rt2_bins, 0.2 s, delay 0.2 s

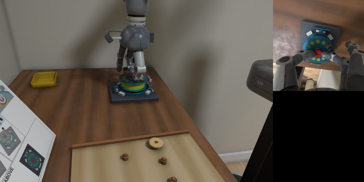R 430 -312 868, 1 0 -100, -1 -100 0, 19, tips 0 -23 157, 30 95 176, 0 19 159, -30 95 176. Base. Camera 639 310 1143, -30 -84 -46, -95 32 5

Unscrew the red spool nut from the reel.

0 128 128 128 128 128 206 247 128 128 128 128 128 128 128 128 128 128 128 128 128 128 128
